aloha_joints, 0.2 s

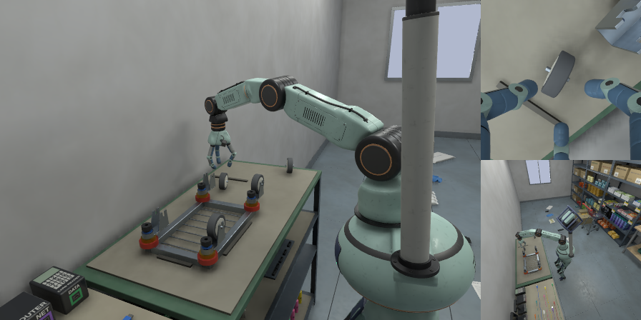R joints 26 60 43 3 72 -36, 610 -299 126, -1 1 -100, 99 16 0, 56, tips 0 -36 146, 32 18 146, -31 19 146. Torso joints 301. Base. Camera 15 852 607, 38 -86 -34, -92 -39 -4
[0.451, 1.045, 0.754, 0.051, 1.255, -0.625, 0.40, 0.000, -0.036, 0.146, 0.032, 0.018, 0.146, -0.031, 0.019, 0.146, 0.301, 0.000, 0.000, 0.000]

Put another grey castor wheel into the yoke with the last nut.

[0.450, 1.049, 0.757, 0.050, 1.248, -0.628, 0.40, 0.000, -0.036, 0.146, 0.032, 0.018, 0.146, -0.032, 0.019, 0.146, 0.301, 0.000, 0.000, 0.000]
